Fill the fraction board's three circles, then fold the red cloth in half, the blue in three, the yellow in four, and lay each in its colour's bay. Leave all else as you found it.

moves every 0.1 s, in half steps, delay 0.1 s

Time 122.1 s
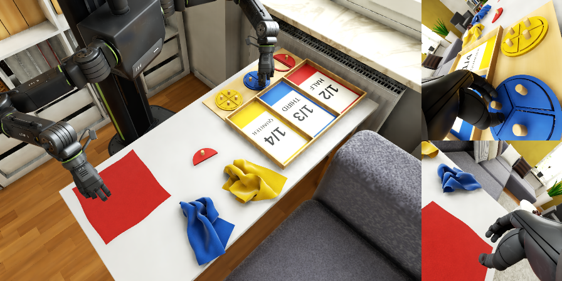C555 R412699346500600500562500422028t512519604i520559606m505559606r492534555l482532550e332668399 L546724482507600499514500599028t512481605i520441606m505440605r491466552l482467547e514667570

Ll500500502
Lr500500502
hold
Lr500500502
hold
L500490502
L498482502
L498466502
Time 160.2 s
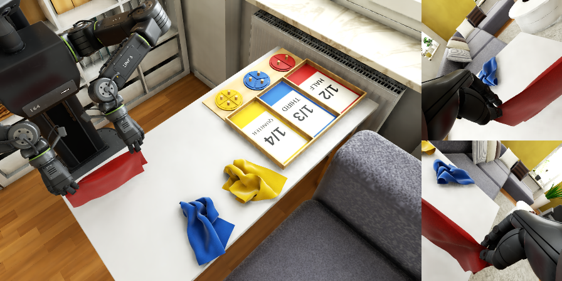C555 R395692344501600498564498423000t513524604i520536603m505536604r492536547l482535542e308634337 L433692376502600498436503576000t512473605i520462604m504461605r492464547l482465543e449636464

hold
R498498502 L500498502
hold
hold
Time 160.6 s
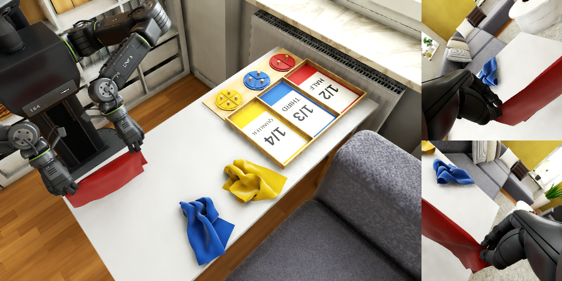C555 R395692343501600498564498423000t513524604i520536603m505536604r492536547l482535542e308634337 L433692376502600498436503576000t512473605i520462604m504461605r492464547l482465543e449636464

hold
hold
hold
hold
hold
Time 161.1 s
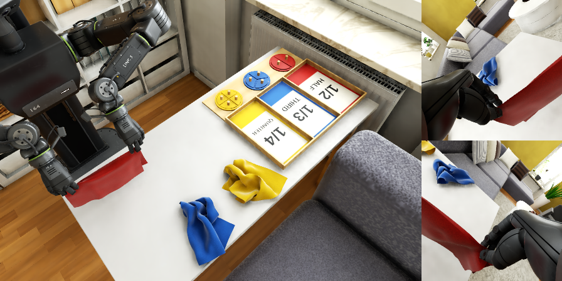C555 R394692343501600498564498423000t513524604i520536603m505536604r492536547l482535542e308634337 L433691376502600498436503576000t512473605i520462604m504461605r492464547l482465543e449636464

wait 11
R494498497500498500500 L492498499500498500500
R488496490500494500500 L483496495500496500500
R477492480498490500500 L466492488500492500500e481476468
R465488467498488498500 L451488481500488500500e467458456
R455484455500484500500 L433484476500482500500e448436440
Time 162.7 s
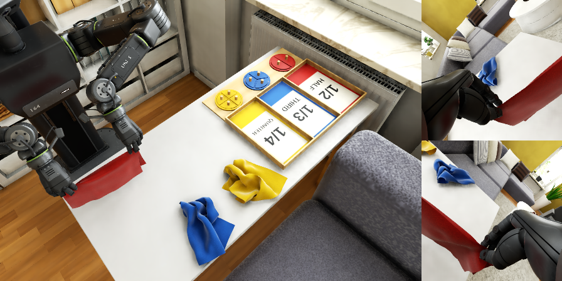C555 R394692343501600498566498424000t513524604i520536603m505536604r492536547l482535542e306634336 L432691376502600498435502576000t512473605i520462604m504461605r492464547l482465543e448635462

R447482446500480500500 L422482472500480500500e429424430
R441482441500478500500 L416480469500478500500e414416426
R442482439500478500500 L413480466500478500500e404420426
R441480441500478500500 L413478466500476500500e405436426
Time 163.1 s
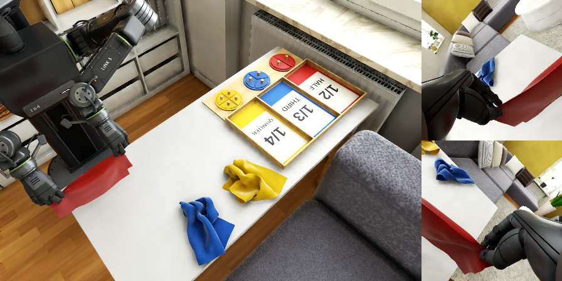C555 R386690335502600498573498431000t513524604i520536603m505536604r492536547l482535542e294638336 L421689371502600498427502569000t512473605i520462604m504461605r492464547l482465543e439625452

R441480441500478500500 L413480466500476500500e411454429
R443480441500478500500 L413480466500478500500e406460432
R443480443500478500500 L413480466498478500500e408470437
R445480443498478500500 L413480466498478500500e418486437
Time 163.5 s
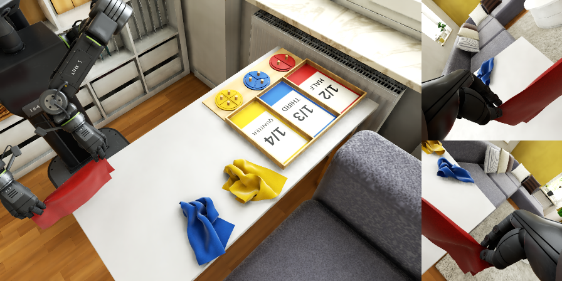C555 R377687325502600499580498441000t513524604i520536603m505536604r492536547l482535542e282642337 L407686365502600499419502559000t512473605i520462604m504461605r492464547l482465543e424615441

R447480446498478500500 L412480468498478500500e434508435
R450482450498480500500 L420482469500480500500e448520440
R457484456500482500500 L428486473500482500500e446516448
R465486467500486500500 L445488480500486500500e450506463
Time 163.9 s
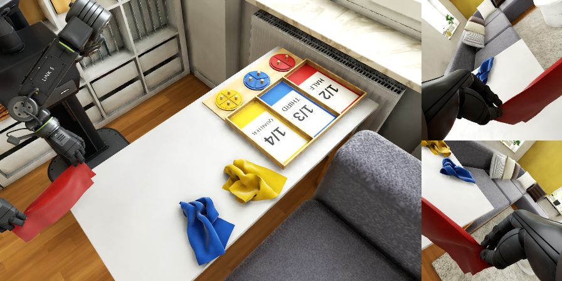C555 R369684316503600499587497450000t513524604i520536603m505536604r492536547l482535542e273646338 L394683360503600499413503549000t512473605i520462604m504461605r492464547l482465543e413614432

R476488477500490500500 L460492487e456498476
L477494494
R493496495
R498498500 L496498501498498502500
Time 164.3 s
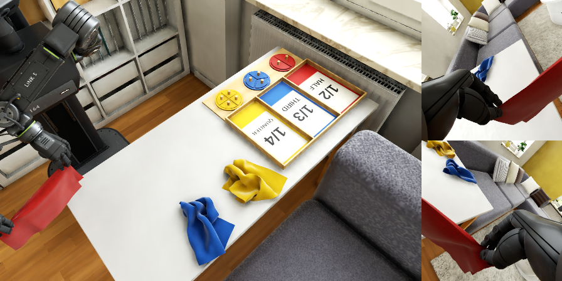C555 R364683312503600499590497456000t513524604i520536603m505536604r492536547l482535542e270648339 L387682357503600499410503544000t512473605i520462604m504461605r492464547l482465543e406615428

hold
hold
L500498502500500500500
hold
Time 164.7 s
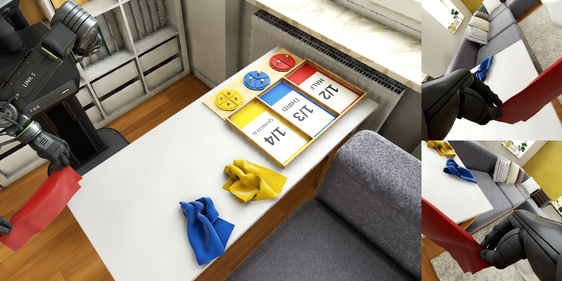C555 R364683311503600499590497456000t513524604i520536603m505536604r492536547l482535542e270648339 L386682357502600498410503543000t512473605i520462604m504461605r492464547l482465543e405615428

hold
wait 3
R501498504 L501498504
hold
hold
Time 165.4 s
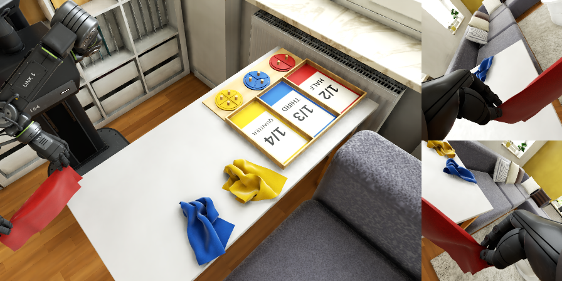C555 R364683311503600499590497456000t513524604i520536603m505536604r492536547l482535542e270648339 L386682357502600499410503543000t512473605i520462604m504461605r492464547l482465543e405615427

hold
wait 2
B502506504
B507518513
B512532522
